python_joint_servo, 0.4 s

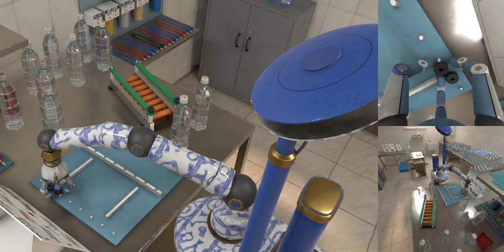R joints -18 66 8 45 -8 69 -2, 655 235 27, 1 1 -100, 90 44 1, 41, tips 0 -29 147, 25 14 146, -25 14 146. Torso joints 577. Base. Camera -194 777 1200, 39 -65 -66, -81 -58 9
arm.servo_j([-0.320, 1.156, 0.146, 0.784, -0.140, 1.199, -0.027])
arm.gripper.move(0.041)
arm.move_thumb(0.000, -0.029, 0.147)
arm.move_index(0.025, 0.014, 0.146)
arm.move_middle(-0.025, 0.014, 0.146)
torso.move(0.577)
base.move(0.000, 0.000, 0.000)

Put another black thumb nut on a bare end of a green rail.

arm.servo_j([-0.320, 1.156, 0.145, 0.786, -0.140, 1.196, -0.027])
arm.gripper.move(0.028)
arm.move_thumb(0.000, -0.023, 0.147)
arm.move_index(0.017, 0.010, 0.146)
arm.move_middle(-0.019, 0.011, 0.146)
